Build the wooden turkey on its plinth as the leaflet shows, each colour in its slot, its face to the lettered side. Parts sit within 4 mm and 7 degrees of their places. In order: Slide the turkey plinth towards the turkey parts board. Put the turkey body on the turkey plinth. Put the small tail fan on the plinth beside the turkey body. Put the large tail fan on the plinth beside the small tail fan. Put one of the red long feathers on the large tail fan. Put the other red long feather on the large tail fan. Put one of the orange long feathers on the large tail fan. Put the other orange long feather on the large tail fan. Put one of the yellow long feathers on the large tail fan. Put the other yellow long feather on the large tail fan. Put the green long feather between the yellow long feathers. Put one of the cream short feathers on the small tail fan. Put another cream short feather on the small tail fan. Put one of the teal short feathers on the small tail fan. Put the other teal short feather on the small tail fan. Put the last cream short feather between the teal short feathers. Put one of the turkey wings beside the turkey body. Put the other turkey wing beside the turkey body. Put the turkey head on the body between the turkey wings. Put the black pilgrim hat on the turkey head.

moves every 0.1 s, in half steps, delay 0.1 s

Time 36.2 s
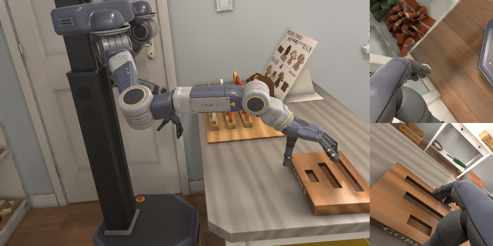C523 R574619441512599499599488496096t515488623i521606624m504606625r487607622l472604602e465574450 L461689656458591505410458511096t515512623i521394624m504394625r487393622l472396602e399596627

B502522497
B501514498
hold
hold
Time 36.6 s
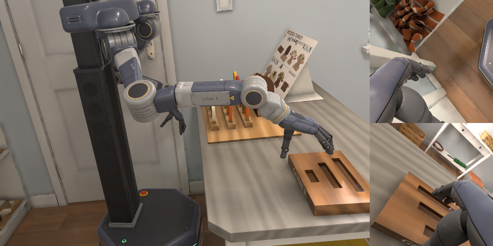C523 R575619450512599499599488495096t515488623i521606624m504606625r487607622l472604602e466574460 L464689666458591505410458512096t515512623i521394624m504394625r487393622l472396602e401596638

hold
hold
hold
hold
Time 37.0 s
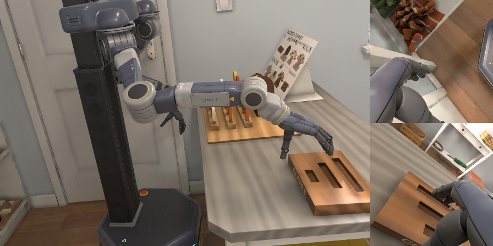C523 R575619449512599499599487495096t515488623i521606624m504606625r487607622l472604602e466574460 L464689665458591506410458512096t515512623i521394624m504394625r487393622l472396602e401596638

hold
Ri501500500r500489501l500498501
Ri502500500m501500500r500458494l502476507
Ri502500500m502500500r502437467l506446496
